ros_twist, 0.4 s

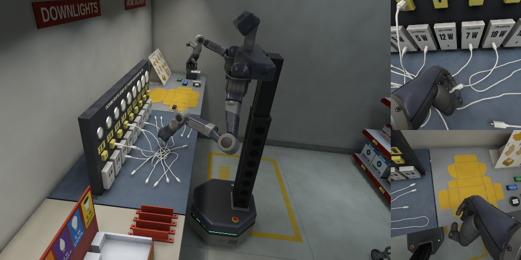R 356 -386 302, -27 51 -82, 69 -49 -53, 10, tips 17 29 106, 18 65 108, 6 43 75, -10 41 66, -21 39 59. L 444 162 50, -5 -51 -86, -92 -30 23, 1, tips 20 -35 105, 18 -57 108, 7 -45 62, -10 -43 56, -22 -42 51. Base. Camera 227 1400 850, 3 -86 -50, -99 -8 8

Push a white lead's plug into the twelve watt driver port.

right_twist: {linear: {x: 0.000, y: -0.001, z: 0.000}, angular: {x: 0.00, y: 0.00, z: 0.00}}
right_gripper: {position: 0.009}
right_thumb: {thumb_x: 0.000, thumb_y: 0.000, thumb_z: 0.000}
right_index: {index_x: 0.000, index_y: 0.000, index_z: 0.000}
right_middle: {middle_x: 0.000, middle_y: 0.000, middle_z: 0.000}
right_ring: {ring_x: 0.000, ring_y: 0.000, ring_z: 0.000}
right_little: {little_x: 0.000, little_y: 0.000, little_z: 0.000}
left_twist: {linear: {x: 0.055, y: 0.015, z: 0.003}, angular: {x: -0.07, y: 0.16, z: 0.69}}
left_gripper: {position: 0.000}
left_thumb: {thumb_x: 0.000, thumb_y: 0.003, thumb_z: 0.004}
left_index: {index_x: 0.000, index_y: 0.000, index_z: 0.000}
left_middle: {middle_x: 0.000, middle_y: 0.000, middle_z: 0.000}
left_ring: {ring_x: 0.000, ring_y: 0.000, ring_z: 0.000}
left_little: {little_x: 0.000, little_y: 0.000, little_z: 0.000}
cmd_vel: {linear: {x: 0.000, y: 0.000}, angular: {z: 0.000}}
